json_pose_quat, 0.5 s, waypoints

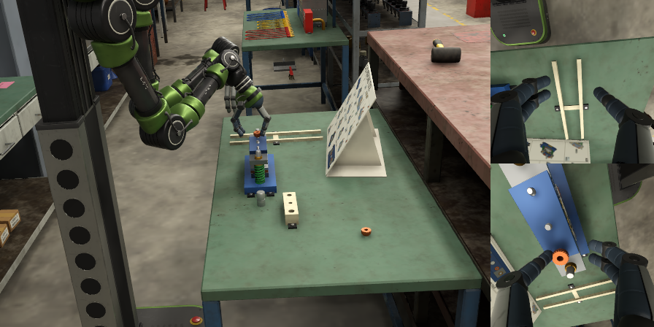R 404 175 143, 0 0 -100, -97 26 0, 53, tips 0 -37 146, 12 32 146, -12 32 146. L 340 462 140, 0 0 -100, 18 98 0, 65, tips 0 42 145, 12 -40 146, -12 -40 146. Base. Camera 440 -1569 822, -3 91 -41, 100 1 -6
{"right": {"position": [0.404, 0.175, 0.143], "rotation": [0.001, -0.608, 0.794, 0.002], "gripper": 0.053, "thumb": [0.000, -0.037, 0.146], "index": [0.012, 0.032, 0.146], "middle": [-0.012, 0.032, 0.146]}, "left": {"position": [0.340, 0.462, 0.140], "rotation": [0.000, -0.088, -0.996, 0.002], "gripper": 0.065, "thumb": [0.000, 0.042, 0.145], "index": [0.012, -0.040, 0.146], "middle": [-0.012, -0.040, 0.146]}, "base": [0.000, 0.000, 0.000]}

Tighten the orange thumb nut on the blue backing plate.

{"right": {"position": [0.371, 0.191, 0.143], "rotation": [0.002, -0.610, 0.793, 0.000], "gripper": 0.047, "thumb": [0.000, -0.031, 0.145]}, "left": {"position": [0.339, 0.461, 0.141], "index": [0.012, -0.041, 0.146], "middle": [-0.012, -0.041, 0.146]}}
